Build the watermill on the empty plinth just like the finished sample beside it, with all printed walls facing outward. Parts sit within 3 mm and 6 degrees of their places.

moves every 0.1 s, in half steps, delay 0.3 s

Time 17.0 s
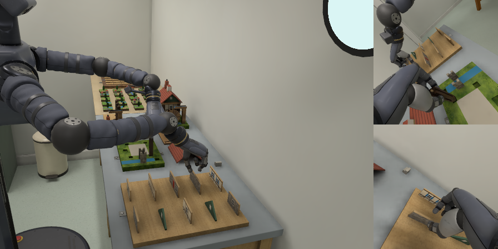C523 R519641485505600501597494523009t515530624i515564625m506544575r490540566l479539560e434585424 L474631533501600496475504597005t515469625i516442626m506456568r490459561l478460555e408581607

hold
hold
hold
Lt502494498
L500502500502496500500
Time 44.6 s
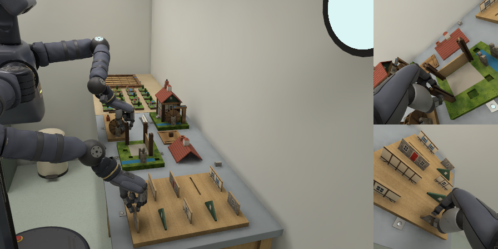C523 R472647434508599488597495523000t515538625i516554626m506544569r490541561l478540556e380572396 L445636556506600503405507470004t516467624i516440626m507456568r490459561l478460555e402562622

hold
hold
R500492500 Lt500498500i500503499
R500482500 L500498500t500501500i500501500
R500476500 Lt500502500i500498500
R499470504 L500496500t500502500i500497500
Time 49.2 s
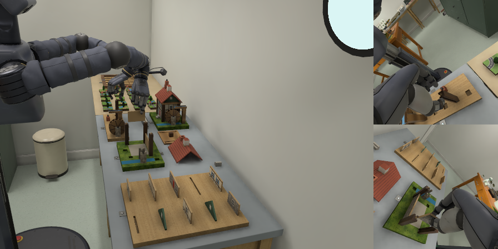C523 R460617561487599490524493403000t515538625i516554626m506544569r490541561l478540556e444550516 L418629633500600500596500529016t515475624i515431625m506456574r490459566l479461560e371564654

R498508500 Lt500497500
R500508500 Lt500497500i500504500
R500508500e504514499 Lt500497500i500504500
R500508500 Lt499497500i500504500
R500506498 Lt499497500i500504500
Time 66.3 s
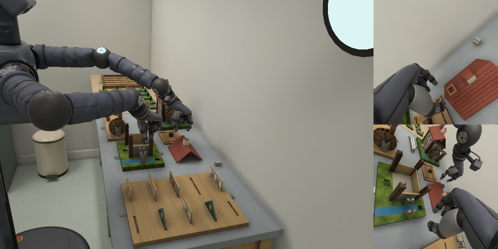C523 R478626505511599501549494587009t515529624i515564625m507543574r490540566l478539560e425566414 L506638566500600500402500480025t515481625i515425626m506457574r490460566l479461559e411569595

R564532425505570503500e500504500
R554534433505562503500
R541532449504546503500
R529528469502532500500
R513524484500516500500
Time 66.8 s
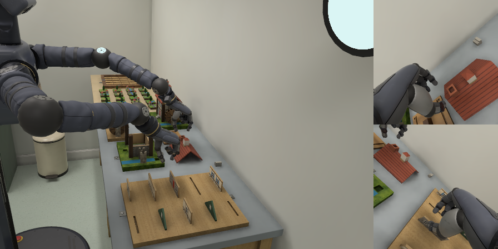C523 R496635483506600502593494537009t515529624i515564625m507543574r490540566l478539560e422568412 L507638567500600500402500480025t515481625i515425626m506457574r490460566l479461559e411569595

R503520496
R500512500
hold
hold
hold
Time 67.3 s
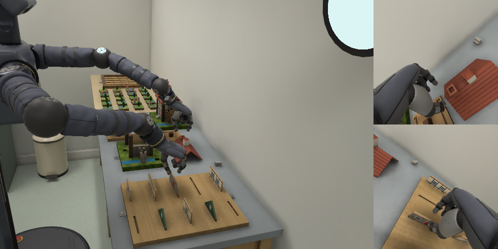C523 R500641479505600502597494523009t515529624i515564625m507543574r490540566l478539560e424569414 L507638567500600500402500480025t515481625i515425626m506457574r490460566l479461559e411569595

B504500500
B511500500
B516500501
B512500501
R502502502
hold
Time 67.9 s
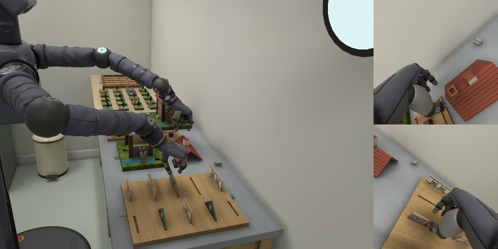C523 R502640480506600502597494523009t515529624i515564625m507543574r490540566l478539560e428569415 L509638567501600500402501480025t515481625i515425626m506457574r490460566l479461559e415569597

hold
hold
hold
hold
hold
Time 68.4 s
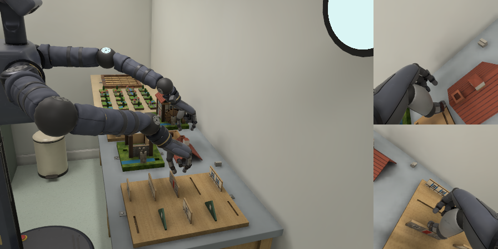C523 R504640481506600502597494523009t515529624i515564625m507543574r490540566l478539560e429569416 L510637568501600500402501480025t515481625i515425626m506457574r490460566l479461559e416569597

hold
hold
Rt500498500i500501500 L498500502500502500500t500498500i500502500
R502500500t500490500i500510500 L483496505500510500500
R504498503 L460486508500520500500e484476570
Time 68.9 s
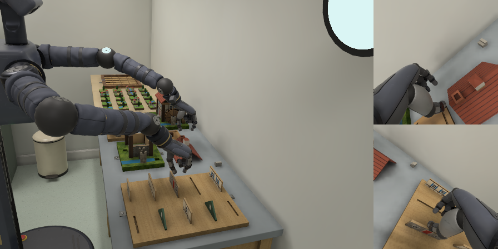C523 R505641481505600502597494523009t515529624i515564625m507543574r490540566l478539560e429569416 L511638569500600500402500480025t515481625i515425626m506457574r490460566l479461559e416569597

R513494517498500500500 L432476513500534500500e469470602
R527494536494500499500 L407472516500546500500e457460614
R547496559490502500500 L394472519498554502500e444462615
R566498577487502502500 L388472520500558502500e436468607
R578502587485502501500 L386472520500560502500e432474596
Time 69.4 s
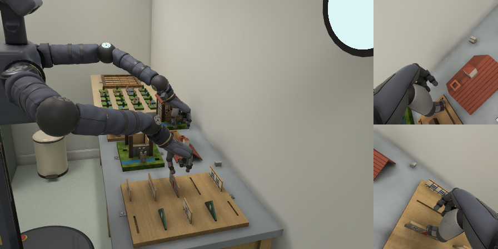C523 R507640483505600501597494523024t515520624i515574625m507543574r490540566l478539560e434568419 L500635570501600501400501500022t516479625i515427626m506457574r490460566l479461559e410562617

R583502592486502499500 L384474519500562502500
R585504597486502499500 L384476517500562502500
R583508594484502499500 L384478517500560502500
R578514587486502497500e541518643 L384486519499560504500
R570518577488502498500 L386494520499560504500
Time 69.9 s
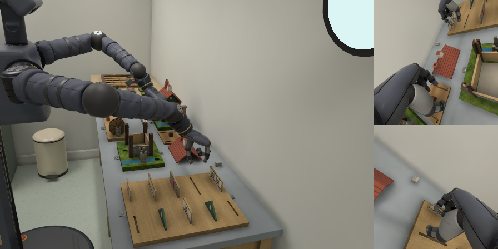C523 R527641505504599488598498522024t515519624i515574625m507543574r490540566l478539560e455566450 L469627575501600501415501553022t516479625i515427626m506457574r490460566l479461559e390556643

R554522558490502498500 L394502517500556502500e438528545
R535528538494502499500 L405510514500550502500e451524531
R517526516 L429520508500538502500e463524523
R506522501 L452526505500526502500e479522512
R503512496 L477526502
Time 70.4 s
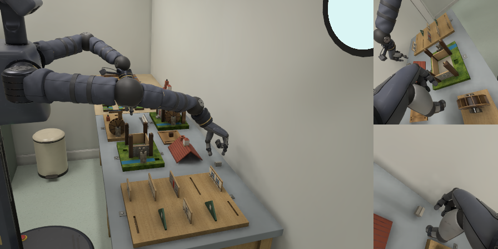C523 R545645526504597477598501520024t515519624i515574625m507543574r490540566l478539560e461574483 L439625580501600500455500589022t516479625i515427626m506457574r490460566l479461559e372562657

L494522501500504502500
R500500498 L500514500
L500506500500500502500
hold
hold
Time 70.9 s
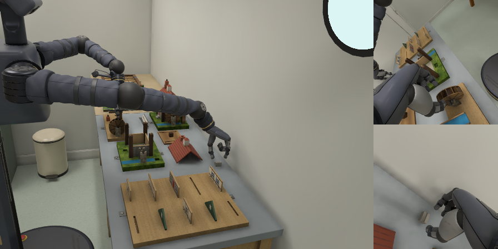C523 R546649527504597477598501520024t515519624i515574625m507543574r490540566l478539560e460577485 L430631581501600500470500595022t516479625i515427626m506457574r490460566l479461559e370567659

L500498500
hold
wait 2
R498500498
hold
hold
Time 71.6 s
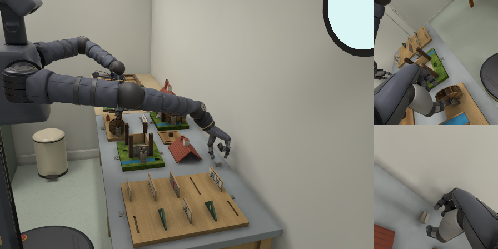C523 R546649527504597477598500520024t515519624i515574625m507543574r490540566l478539560e460576485 L430631581500600500470500595022t516479625i515427626m506457574r490460566l479461559e370567659

hold
R500516502498498500500t500505500i500496500
R500532500
R500534500t500505500i500496500
R502522500t500504500i500496500
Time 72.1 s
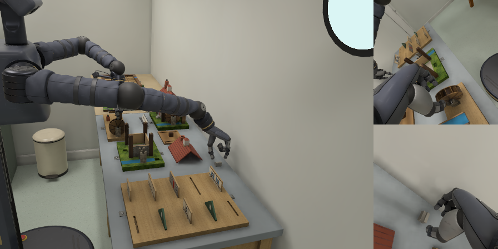C523 R546650527505597476598500520023t515520624i515574625m507543574r490540566l478539560e460577485 L430631581500600500470500595022t516479625i515427626m506457574r490460566l479461559e370567659

R500512500t500503500i500496500
Rt500503500i500496500 L498498500
Rt500503500i500496500
Rt500504500i500496500
Rt500501500i500498500
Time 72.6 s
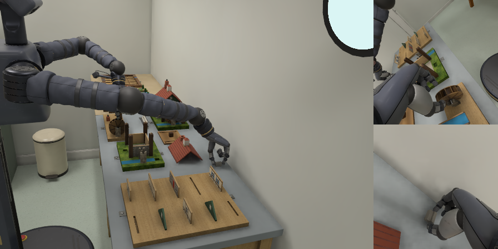C523 R546656527505597476598500521014t515527624i515567625m507543574r490540566l478539560e460581487 L430631581500600500470500595022t516479625i515427626m506457574r490460566l479461559e370566659

R500498500t500503499i500496499m500500499r500500499l501500499
R500490500m500500497r500501498l501500498
R500482500t500505499i500495499r500500497l501500497
R500470500m500500497r500500497
R496462501500498500500m500500497r500500497l500501498
R479454504500490500500r500501498
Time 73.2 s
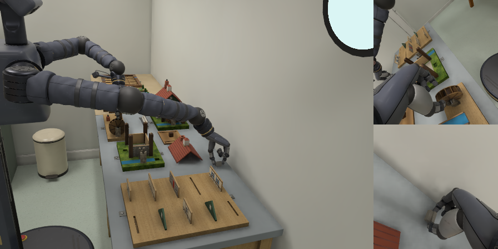C523 R546655527505597476598500521012t515527624i515565625m507543573r490540564l479539558e460580486 L430631581500600500470500595022t516479625i515427626m506457574r490460566l479461559e370566659

R456450505500480500500m500500498l500501499e503446435
R427444508500466500500e493436411
R402442511500454502500e485438401 L498500498
R385442514500446502500e479446404
R378444516500444502500
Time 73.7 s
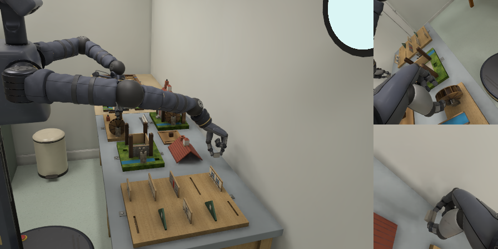C523 R540643528508597476595500531011t515528624i515565626m507543569r490541561l479540556e460568472 L430631581500600500470500595022t516479625i515427626m506457574r490460566l479461559e370566659

R376448516502442502500
R376452516502440502500
R376458516500440502500e470478439
R376464516500440502500e473478454
R376474518500440502500
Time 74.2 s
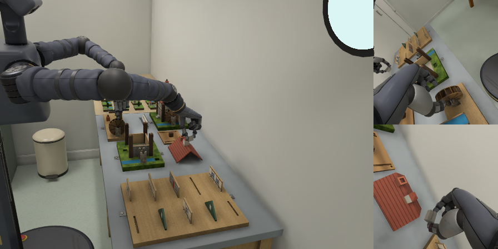C523 R508628532519597484567500574011t515528624i515565626m507543569r490541561l479540555e453557448 L430631581500600500470500595022t516479625i515427626m506457574r490460566l479461559e370566659

R376484516500440502500
R378496516500440502500
R380508517500442502500e493500486
R389526514500446502500e500504498
R402538513502452502500
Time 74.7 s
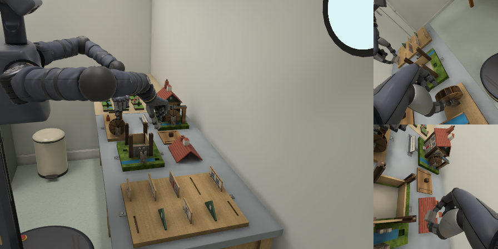C523 R474620536525597496516500599011t515528624i515565626m507543569r490541561l479540555e447555437 L430631581500600500470500595022t516479625i515427626m506457574r490460566l479461559e370566659

R426550512501462504500
R452560507500474502500
R475566503
R492568500500496502500
R500564500
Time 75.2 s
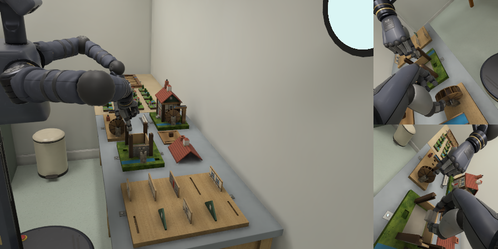C523 R449629540524597507473500596011t515528624i515565626m507543569r490541561l479540555e449559439 L430631581500600500470500595022t516479625i515427626m506457574r490460566l479461559e370566659

R500558500e509526514
R500542500
R500524500
R500510500
R500502500
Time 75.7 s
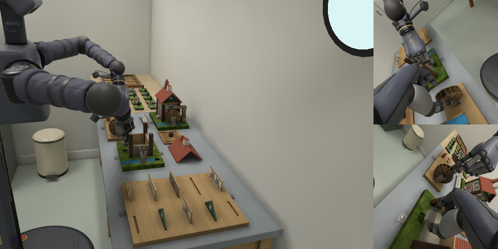C523 R446647540523597507469500595011t515528624i515565626m507543569r490541561l479540555e452567443 L430631581500600500470500595022t516479625i515427626m506457574r490460566l479461559e370566659

hold
hold
R500504500500500502500
R502508502499500504500
R502510502
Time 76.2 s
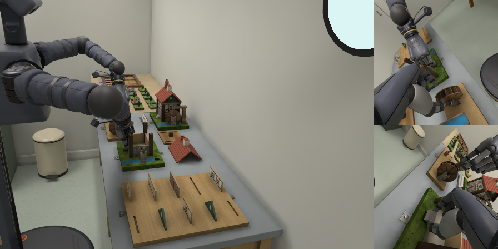C523 R447649540523597507470500595011t515528624i515565626m507543569r490541561l479540555e452568443 L430631581500600500470500595022t516479625i515427626m506457574r490460566l479461559e370566659

R500510500
R500510500
R500510500
R500510500
R500510500
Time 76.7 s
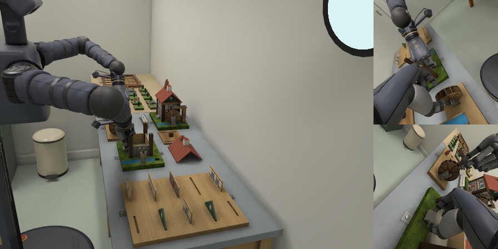C523 R447651541521597507470500595011t515528624i515565626m507543569r490541561l479540555e452569444 L430631581500600500470500595022t516479625i515427626m506457574r490460566l479461559e370566659

hold
hold
Rt500503499i501497499
R500502498t500501500i500499500
R500500498t500499500i500501500
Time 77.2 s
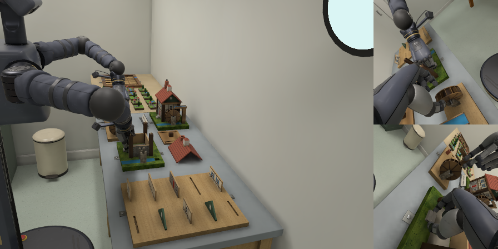C523 R447653541521597507470500595011t515528624i515565625m507543569r490541561l479540555e452570444 L430631581500600500470500595022t516479625i515427626m506457574r490460566l479461559e370566659

R500496500t500498500i500502500
R500484500t500497500i500504500
R498466500t500496500i500505500
R498444500t500496500i500505500m500500502r500500502l500500502
R500426500m500499503e490452488
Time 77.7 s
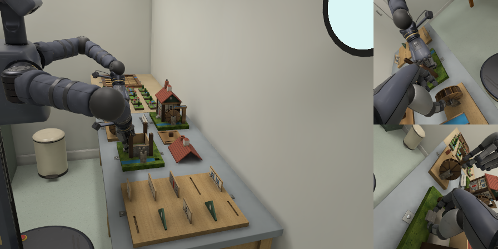C523 R447651541521597507470500595015t515525624i515567625m507543569r490541561l479540555e452569444 L430631581500600500470500595022t516479625i515427626m506457574r490460566l479461559e370566659

R500410500m499500504
R502406498500502502500m499500503r500500502l500500502
R511420486500510502500m500501503r500500502
R527438469499524504500r500500502
R545458450501540506500l500499501
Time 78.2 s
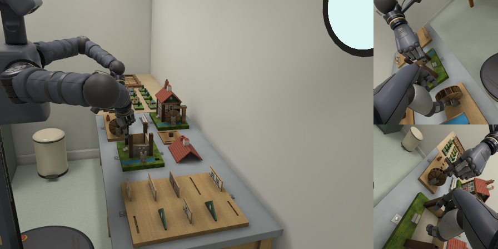C523 R447630541521598507470500595021t515522624i515572625m506543572r490541563l478540558e449558440 L430631581500600500470500595022t516479625i515427626m506457574r490460566l479461559e370566659

R559476432501552506500r500499501e453506440
R569490422500560508500e450514437
R574500417502564509500l501500500e449526441
R574512415505566507500l501500500e449530447
R575520413505566507500e455528458
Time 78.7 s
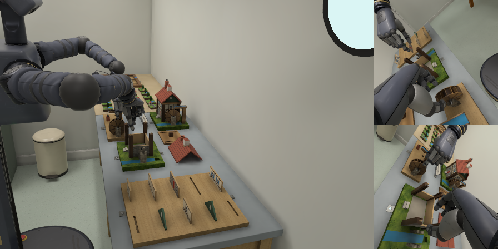C523 R460620525517599500510498599021t515522624i515573625m507544574r490540566l478539559e437558424 L430631581500600500470500595022t516479625i515427626m506457574r490460566l479461559e370566659

R577526413505566507500e464526468
R577532413505568505500e470522476
R575536413507568504500
R572538415508566502500
R567538420506560501500
